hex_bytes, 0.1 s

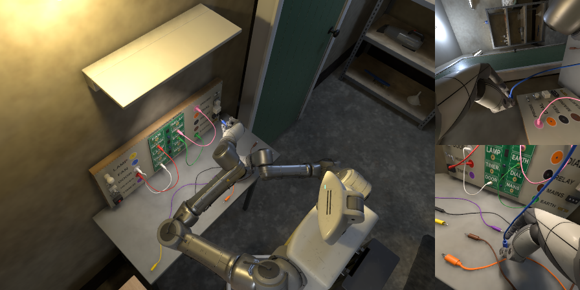R 142 1452 788, -26 93 -25, -78 -5 62, 12, tips 15 30 134, 17 71 135, 7 47 80, -11 44 71. L 101 1097 834, -40 46 79, -83 17 -53, 0, tips 17 -39 135, 17 -62 136, 7 -48 67, -12 -47 60. Base. Camera 1492, 5 83 55, 100 -6 0

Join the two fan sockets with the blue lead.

807806800800800800ED480381A8008017DE800800800800800800800800800800800800800FFF800800800800800800800800800800800800800800800
